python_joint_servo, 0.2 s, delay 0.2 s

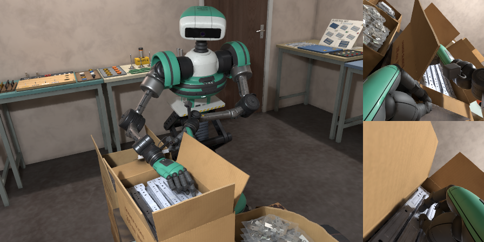R joints 34 46 -5 77 76 -45 -35, 658 -408 872, 43 15 -89, 85 28 45, 0, tips 18 57 116, 22 79 127, 7 43 74, -10 41 65, -22 40 59. L joints 57 -11 -82 81 -18 -47 154, 446 -360 923, 15 -97 -21, -98 -18 11, 0, tips 16 -43 124, 19 -52 126, 7 -45 63, -10 -43 56, -22 -42 51. Torso joints 211. Base. Camera 1391 -743 1483, -83 38 -40, 44 90 -5
right.servo_j([0.593, 0.794, -0.087, 1.349, 1.326, -0.785, -0.607])
right.gripper.move(0.000)
right.move_thumb(0.018, 0.057, 0.116)
right.move_index(0.022, 0.079, 0.127)
right.move_middle(0.007, 0.043, 0.074)
right.move_ring(-0.010, 0.041, 0.065)
right.move_little(-0.022, 0.040, 0.059)
left.servo_j([0.993, -0.189, -1.424, 1.416, -0.311, -0.823, 2.686])
left.gripper.move(0.000)
left.move_thumb(0.016, -0.043, 0.124)
left.move_index(0.019, -0.052, 0.126)
left.move_middle(0.007, -0.045, 0.063)
left.move_ring(-0.010, -0.043, 0.056)
left.move_little(-0.022, -0.042, 0.051)
torso.move(0.211)
base.move(0.000, 0.000, 0.000)

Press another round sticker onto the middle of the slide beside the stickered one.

right.servo_j([0.599, 0.788, -0.092, 1.336, 1.325, -0.784, -0.616])
right.gripper.move(0.001)
right.move_thumb(0.017, 0.050, 0.119)
right.move_index(0.021, 0.081, 0.127)
right.move_little(-0.021, 0.039, 0.058)
left.servo_j([0.994, -0.190, -1.423, 1.413, -0.310, -0.821, 2.686])
left.move_thumb(0.019, -0.060, 0.117)
left.move_index(0.020, -0.033, 0.117)
left.move_ring(-0.011, -0.042, 0.056)
left.move_little(-0.021, -0.042, 0.051)
